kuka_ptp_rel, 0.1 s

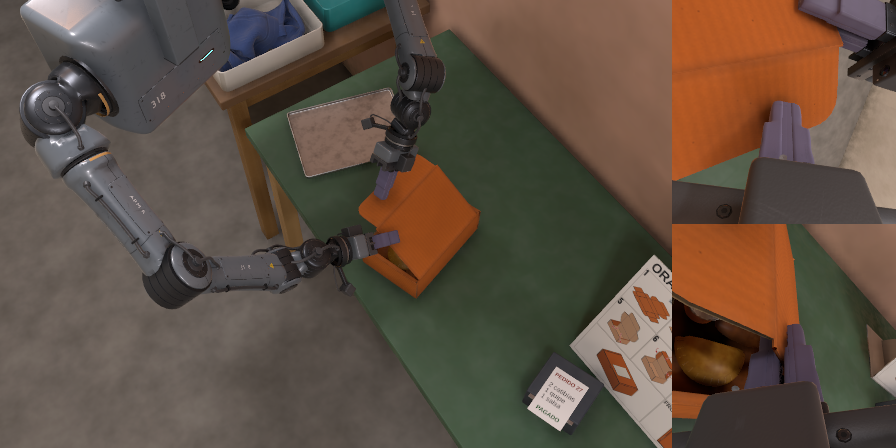R joints 59 13 -127 75 29 -6 16, 473 130 145, 40 84 -36, 64 2 77, 7. L joints 47 59 -74 105 -53 1 110, 402 193 192, 1 -55 -84, -25 -81 53, 0. Torso joints 586. Base. Camera 980 -588 1618, -36 39 -85, 80 60 -7

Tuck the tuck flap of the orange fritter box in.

R: GRIP(4.4)
L: PTP_REL {A1 -1.71, A2 0.30, A3 -0.32, A4 0.39, A5 3.32, A6 -1.97, A7 -1.53}
